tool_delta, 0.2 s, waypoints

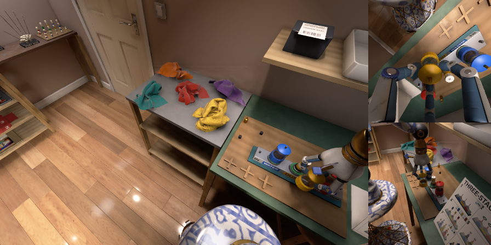R 432 513 184, 1 100 0, 24 0 97, 43, tips 0 -28 146, 27 16 146, -25 15 146. Base. Camera 682, 0 78 63, 100 0 0

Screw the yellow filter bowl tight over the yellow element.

R490544450500501404485t500510497i487492495m513492495 B500500500
